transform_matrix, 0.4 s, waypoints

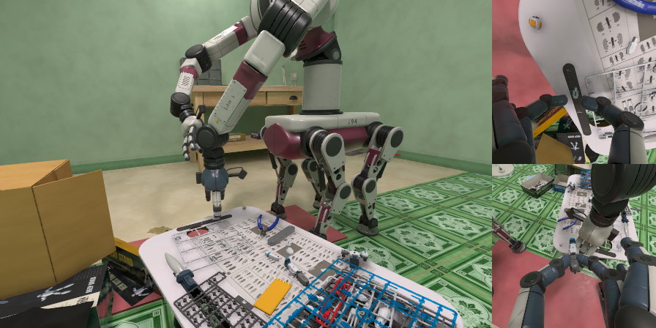R 582 99 461, -24 72 -66, 91 40 11, 6, tips 0 -13 144, 23 78 145, 0 11 146, -23 78 145. L 604 221 292, 0 -3 -100, 25 97 -3, 17, tips 0 19 129, 23 -98 133, 0 -16 131, -23 -97 134. Camera 788 868 608, -39 -89 -24, -91 41 -3
right matrix: -0.345 0.908 -0.237 0.582 0.571 0.403 0.715 0.099 0.745 0.112 -0.657 0.461; gripper: 0.006; thumb: 0.000 -0.013 0.144; index: 0.023 0.078 0.145; middle: 0.000 0.011 0.146; ring: -0.023 0.078 0.145
left matrix: -0.969 0.247 -0.001 0.604 0.247 0.968 -0.032 0.221 -0.007 -0.032 -0.999 0.292; gripper: 0.017; thumb: 0.000 0.019 0.129; index: 0.023 -0.098 0.133; middle: 0.000 -0.016 0.131; ring: -0.023 -0.097 0.134

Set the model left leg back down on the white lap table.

right matrix: -0.517 0.741 -0.430 0.545 0.493 0.668 0.558 0.134 0.700 0.076 -0.710 0.487; gripper: 0.000; thumb: 0.000 0.006 0.135; index: 0.023 0.077 0.145; middle: 0.000 -0.018 0.130
left matrix: -0.818 0.512 0.261 0.488 0.447 0.853 -0.270 0.258 -0.361 -0.104 -0.927 0.387; gripper: 0.019; index: 0.023 -0.103 0.129; ring: -0.023 -0.103 0.129
